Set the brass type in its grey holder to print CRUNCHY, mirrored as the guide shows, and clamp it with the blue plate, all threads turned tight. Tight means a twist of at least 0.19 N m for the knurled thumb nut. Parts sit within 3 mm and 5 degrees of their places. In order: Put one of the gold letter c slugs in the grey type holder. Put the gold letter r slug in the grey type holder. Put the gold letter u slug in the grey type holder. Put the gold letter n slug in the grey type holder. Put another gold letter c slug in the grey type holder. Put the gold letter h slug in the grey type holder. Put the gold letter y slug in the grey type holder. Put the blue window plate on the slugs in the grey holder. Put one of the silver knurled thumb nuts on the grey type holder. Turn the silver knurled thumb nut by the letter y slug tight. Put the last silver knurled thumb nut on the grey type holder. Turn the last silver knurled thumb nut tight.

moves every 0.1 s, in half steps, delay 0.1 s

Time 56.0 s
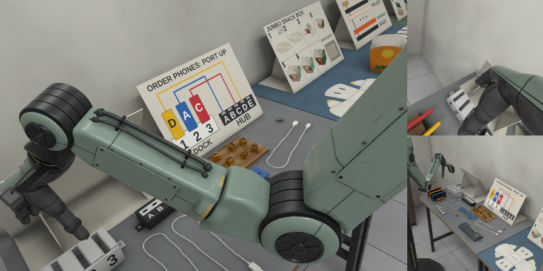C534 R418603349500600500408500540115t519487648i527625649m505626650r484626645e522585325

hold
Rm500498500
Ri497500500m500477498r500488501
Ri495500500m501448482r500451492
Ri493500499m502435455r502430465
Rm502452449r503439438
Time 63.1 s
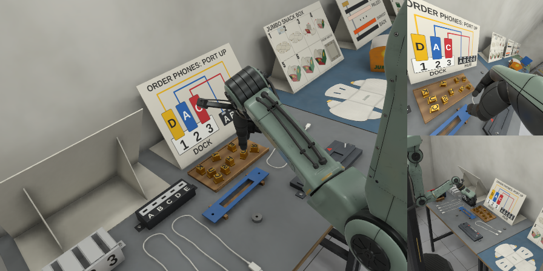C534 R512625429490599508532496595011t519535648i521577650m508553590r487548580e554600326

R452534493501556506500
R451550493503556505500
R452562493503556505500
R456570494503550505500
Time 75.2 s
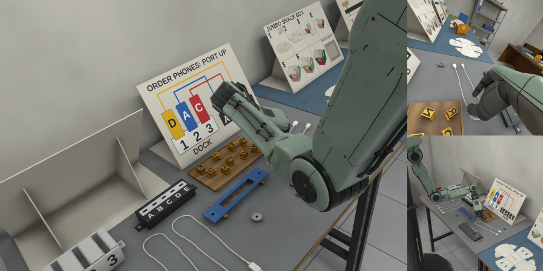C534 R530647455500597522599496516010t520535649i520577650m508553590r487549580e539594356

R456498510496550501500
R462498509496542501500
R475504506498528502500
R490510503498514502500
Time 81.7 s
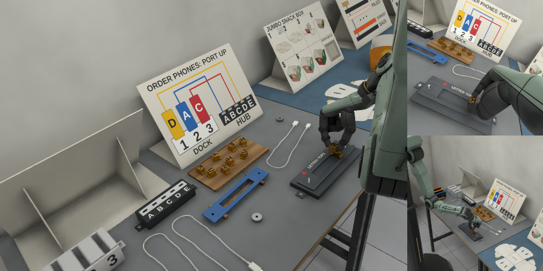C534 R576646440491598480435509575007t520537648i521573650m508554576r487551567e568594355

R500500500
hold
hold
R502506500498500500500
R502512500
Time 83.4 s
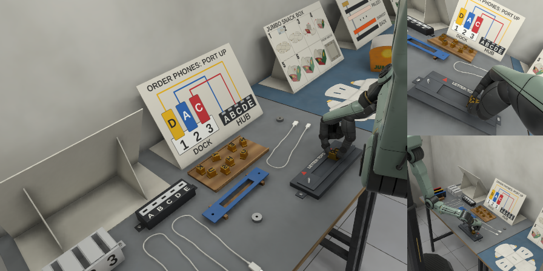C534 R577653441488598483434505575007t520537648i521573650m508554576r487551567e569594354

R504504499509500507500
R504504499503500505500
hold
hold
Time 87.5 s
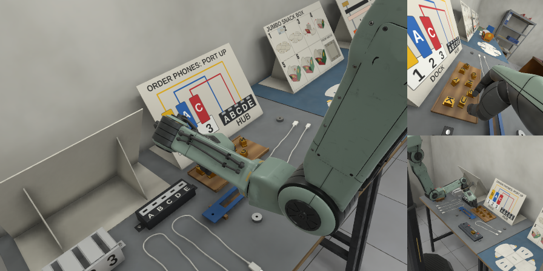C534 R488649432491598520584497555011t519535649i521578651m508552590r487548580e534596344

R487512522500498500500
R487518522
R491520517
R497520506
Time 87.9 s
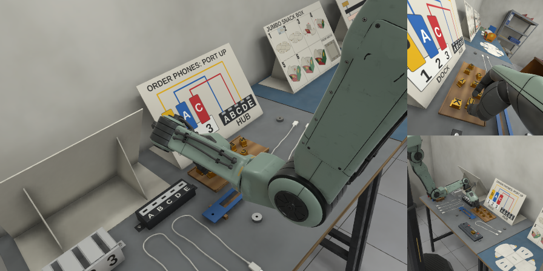C534 R485652437491598519583497555011t519535649i521578651m508552590r487548580e531594347

R500516500
R500510500
hold
hold
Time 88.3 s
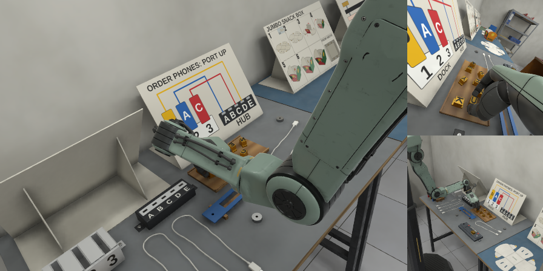C534 R485656437491598519583497555011t519535649i521578651m508552590r487548580e530594348

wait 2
Rt500503500i500495500
Rt500505500i500494500
Ri500493500
Rt500502500i500496499
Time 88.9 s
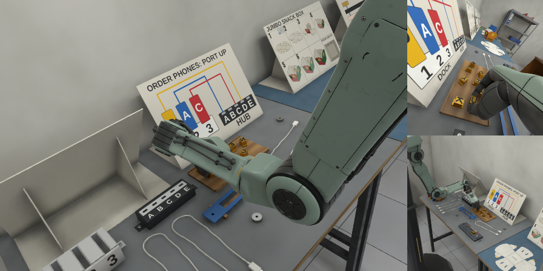C534 R485656437491598519583497555008t519537649i521575651m508552590r487548580e530594348

Rt501506498i501493497m500500498r500500499
Rt501510497i502490496m500500496r500500496
Rt502511497i502489497
Rt501511497m500500496r500500496
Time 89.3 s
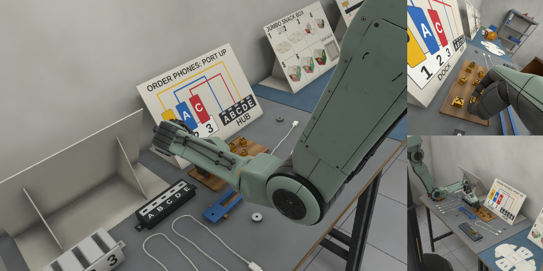C534 R485656437491598519583497555007t519537649i521573650m508553587r487548577e530594348

Rm500500496r500500497
Rm500500496r500500497
Rm500500496r500501497
R500494500m500500496r500501497
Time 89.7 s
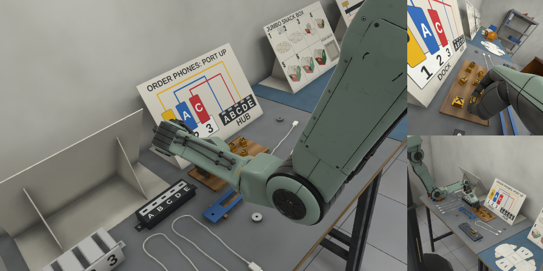C534 R485656437491598519583497555007t519537649i521573651m508553583r487548574e530594348

R500484500
R500468498m500500497r500501497
R502454498m500501497r500501497
R512458500498492500500
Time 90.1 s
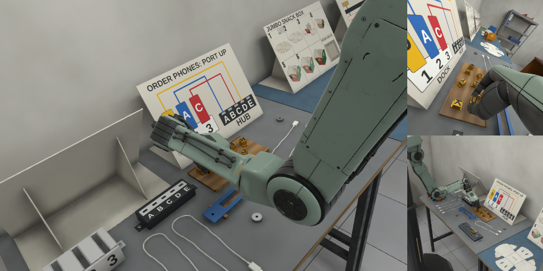C534 R485651437491598520583497556007t519537649i521573651m508553578r487550570e530594348

R532474501498482502500m500501498r500501498
R559490500498468502500
R583498502497456504500
R593500501497450504500
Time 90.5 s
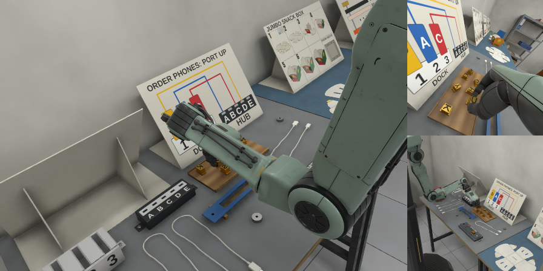C534 R494646437487598515572499570007t519537649i521573651m508554576r487551567e538597343

R587498500500452502500
R579498499500456502500
R575500501498460502500
R570500502498462502500
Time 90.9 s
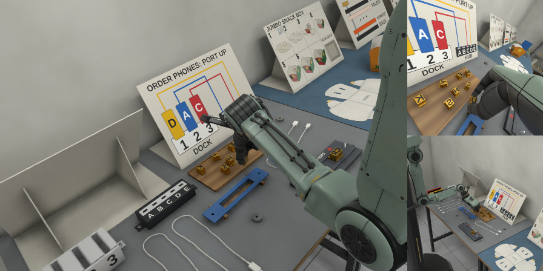C534 R512646437481598507542502591007t519537649i521573651m508554576r487551567e553600329

R566500501500464500500
R564500501500464500500
R564500501498464500500
R564500501498466500500
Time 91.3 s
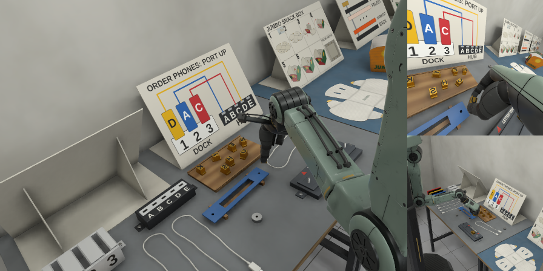C534 R527646437479598500515504599007t519537649i521573651m508554576r487551567e555600323

R564500501498466500500
R564500501498464498500
R570498502496460497500
R577500501496456497500t502510497r500501500
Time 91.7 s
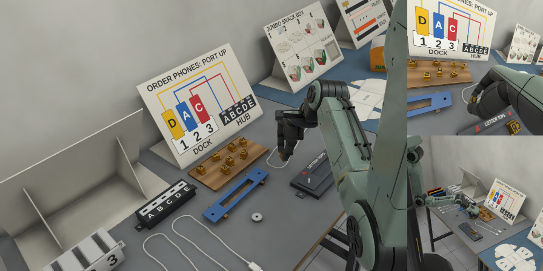C534 R539646437480598494492505600007t519537649i521573651m508554576r487551567e555600326

R580500503496454497500
R587500502494450497500
R592500503494446497500
R585500502494452497500
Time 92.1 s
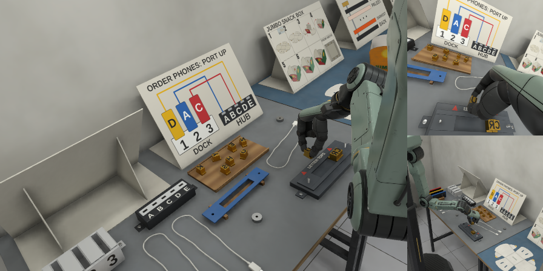C534 R560646437486598484453508588007t519537648i521573651m508554576r487552567e559599339

R566498501496462497500
R540502500496476497500
R516506498498488498500
R504504499
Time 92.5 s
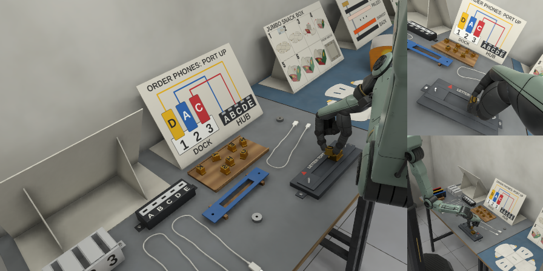C534 R572646437491597479434510575007t519537648i521573651m508554576r487552567e566596351

R500502500
hold
R500500500498500500500
hold
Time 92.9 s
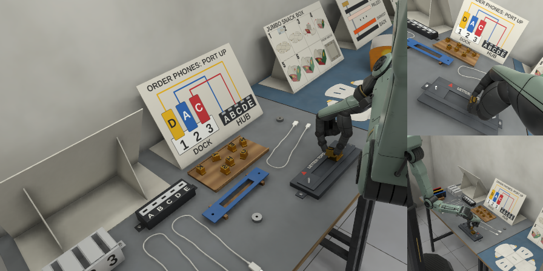C534 R573647437492597479433510573007t519537648i521573651m508554576r487552567e566595352

hold
R500504500
R500510500
R500516500
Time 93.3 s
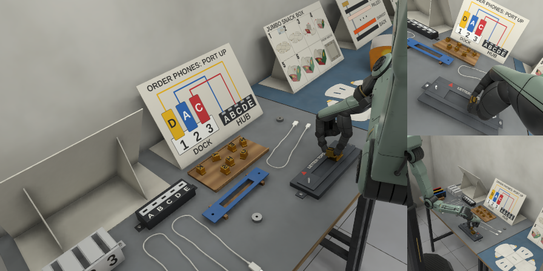C534 R573648437492597478433511573007t519537648i521573651m508554576r487552567e567595352

R502518500
R502516500
R500514500
R498508500
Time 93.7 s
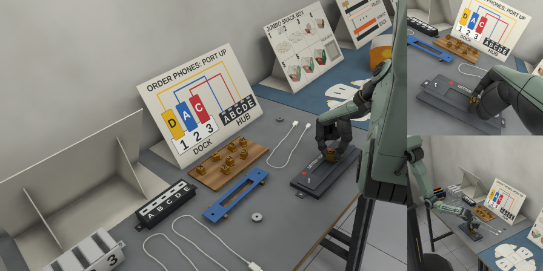C534 R573651437492597478433511573007t519537648i521573651m508554576r487552567e567595352

R498504500
R498502502
Rt503510498
R500500500505500505500
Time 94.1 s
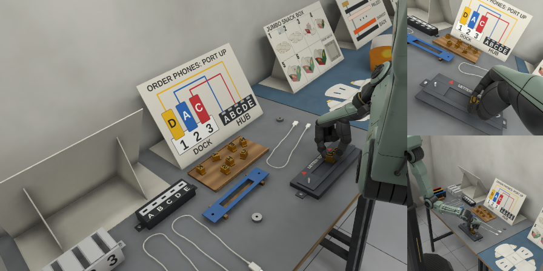C534 R573653438492597478433511573007t519537648i521573651m508554576r487552567e567595352

R503502496511500510500
R505504495512502512500
R507506497513502510500
R506504499509500507500
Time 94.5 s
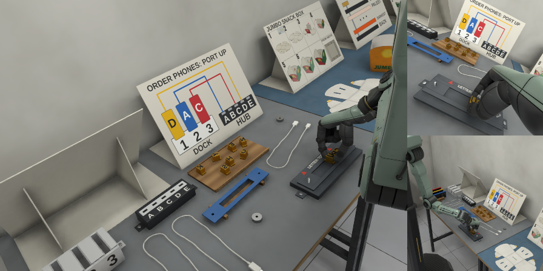C534 R573653437485598486433501574008t520537649i521573651m508554576r487552567e567596350

R506502501
hold
hold
R500500500
hold
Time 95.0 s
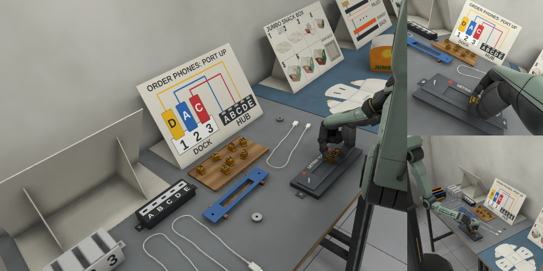C534 R574654437483598488433497574008t521537649i522573651m508554576r487552567e567596349

Rt501509498i501492498
R500500498t500503499i500497499
Rt500499500i500501500
hold
R498496500t500499500
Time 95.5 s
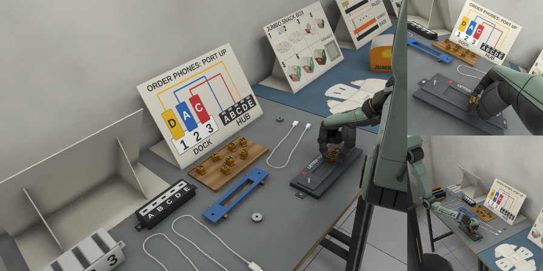C534 R574654437483598488433497574009t520536649i521574651m508554576r487552567e567596349

R498488500t500499500i500501500
R500478500t501497500i500502500
R496474501
R487474506500502500500t500499500i499503500m500500502r500498504
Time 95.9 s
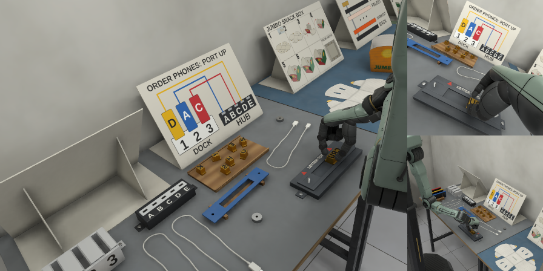C534 R574650437483598488433497574012t520534649i521576651m508554576r487552567e567596349

R467482519502508498500t499502500m500498508r500498506
R445494532505512497500i499501500m500499506r500499506
R423500545505516495500i500499499m500499509r500499507
R407500555505518493500m500500506r500499506
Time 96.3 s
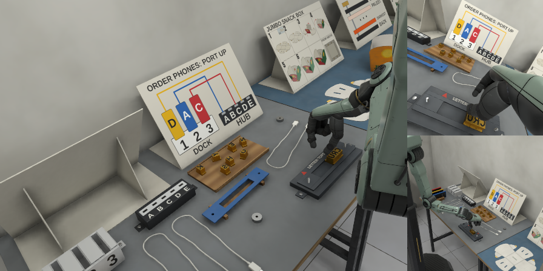C534 R565648443484598491438497578012t520534649i521578651m508553582r487550573e564597348

R400500560507520491500m500500506r500498505
R400498562507522491500r500499503
R398498560507522493500m500500502
R398500562507520493500
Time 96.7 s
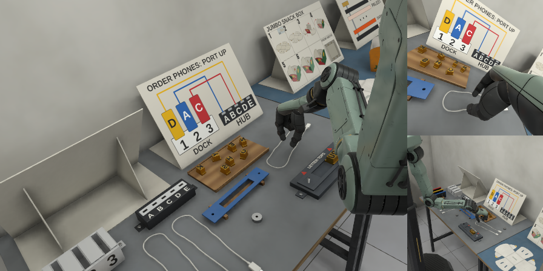C534 R546648454490599496449498586011t520535649i521577650m508552588r487548579e558597349

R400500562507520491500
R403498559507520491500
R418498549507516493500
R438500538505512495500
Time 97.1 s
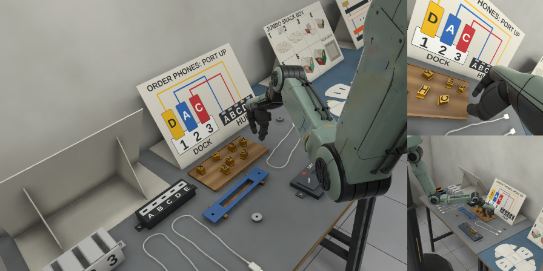C534 R522648469497600501463498593011t520535649i521577650m508552589r487548580e552595356

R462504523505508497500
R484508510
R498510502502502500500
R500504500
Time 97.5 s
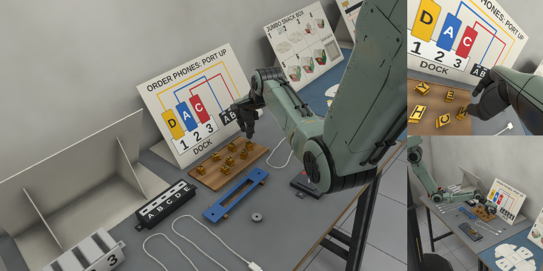C534 R515649474499600503468497595011t520535649i521577650m508552589r487548580e548593360

hold
hold
R500494498
R505488495
R517492480
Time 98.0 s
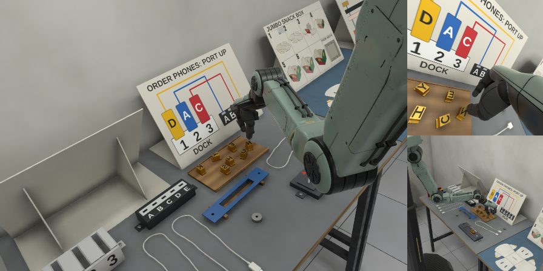C534 R515648473499600504468496595011t520535649i521577650m508552589r487548580e548593360

R525498467
R522506473
R512510486
R505508497
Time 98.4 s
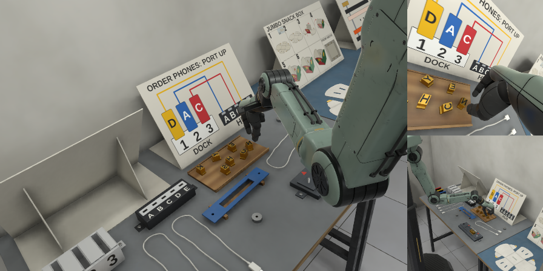C534 R520648468499600504468496595011t520535649i521577650m508552589r487548580e550595354

R500504500
hold
hold
R494502497
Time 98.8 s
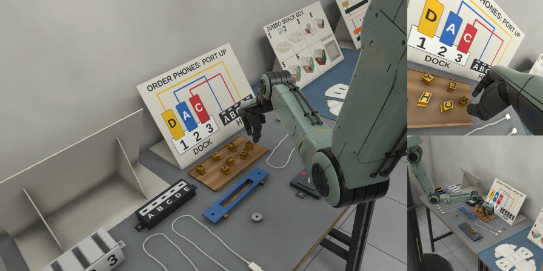C534 R520649468499600503468496595011t520535649i521577650m508552589r487548580e550595354

R488506496
R484512496
R484518496
R489522494
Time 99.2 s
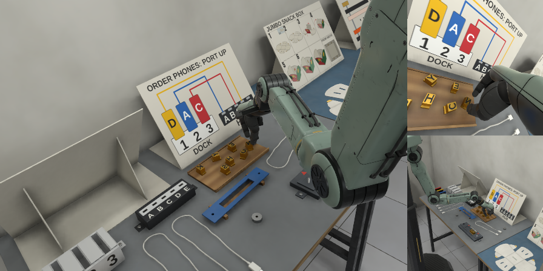C534 R517651467499600503468496595011t520535649i521577650m508552589r487548580e549596354

R494522497
R500516500
R500508500
R500504500
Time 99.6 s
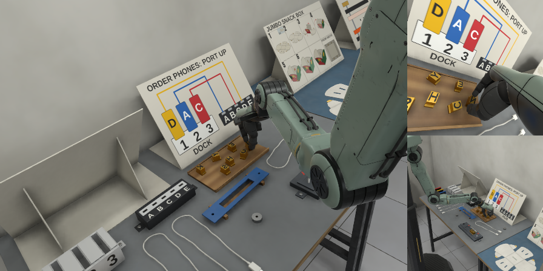C534 R517655467499600503468496595011t520535649i521577650m508552589r487548580e549596353

hold
hold
Rt500503500i500499500
Rt499506500i500496501
hold
